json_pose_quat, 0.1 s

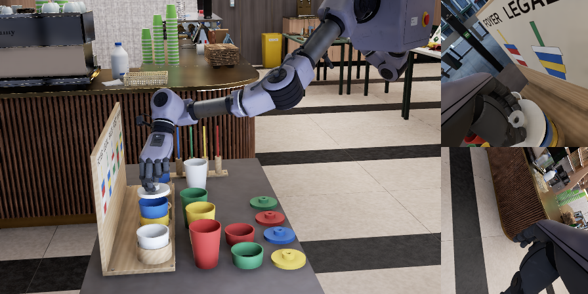R 420 -300 335, -12 -29 -95, 99 -8 -10, 96, tips 15 -12 123, 26 105 124, 5 106 125, -16 106 122, -40 102 103. L 309 764 166, 0 -1 -100, 43 -90 1, 24, tips 14 -26 124, 22 -65 126, 5 -66 125, -12 -43 56, -28 -40 51. Base. Camera -672 1618 670, 62 -72 -30, -76 -65 -2
{"right": {"position": [0.420, -0.300, 0.335], "rotation": [0.063, 0.722, 0.674, -0.145], "gripper": 0.096, "thumb": [0.015, -0.012, 0.123], "index": [0.026, 0.105, 0.124], "middle": [0.005, 0.106, 0.125], "ring": [-0.016, 0.106, 0.122], "little": [-0.040, 0.102, 0.103]}, "left": {"position": [0.309, 0.764, 0.166], "rotation": [0.003, 0.975, 0.222, 0.000], "gripper": 0.024, "thumb": [0.014, -0.026, 0.124], "index": [0.022, -0.065, 0.126], "middle": [0.005, -0.066, 0.125], "ring": [-0.012, -0.043, 0.056], "little": [-0.028, -0.040, 0.051]}, "base": [0.000, 0.000, 0.000]}

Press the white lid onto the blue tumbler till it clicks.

{"right": {"position": [0.421, -0.299, 0.335]}, "left": {"position": [0.309, 0.765, 0.165], "rotation": [0.000, 0.975, 0.221, 0.001], "gripper": 0.010, "thumb": [0.017, -0.040, 0.121], "index": [0.021, -0.058, 0.124], "middle": [0.005, -0.060, 0.123], "ring": [-0.012, -0.042, 0.056], "little": [-0.027, -0.039, 0.052]}}
